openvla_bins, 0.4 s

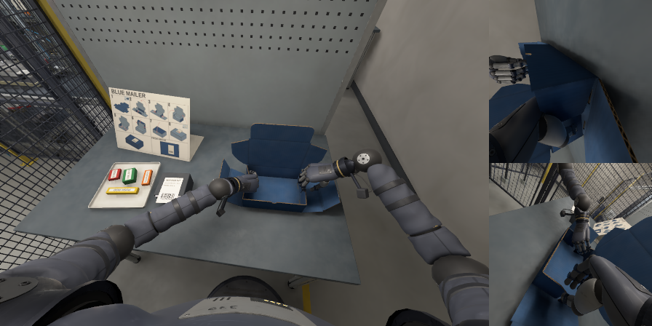R 246 98 673, -7 57 82, -99 -16 3, 13, tips 15 30 124, 21 59 125, 4 59 126, -13 60 122, -30 58 109. L 17 76 778, 1 -24 97, -98 -21 -4, 0, tips 16 -42 122, 18 -54 126, 3 -51 125, -12 -47 121, -28 -48 109. Base. Head 4 51. Camera 680, 0 -63 -77

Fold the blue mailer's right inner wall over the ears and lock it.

196 99 110 133 100 187 54 128 129 128 128 129 128 128 128 128 129 127 127 129 129 128 128 128 128 128 128 128 0 128 128 128 128 128 128 128 128 128 128 128 128 128 128 128 128 128 128 128 128
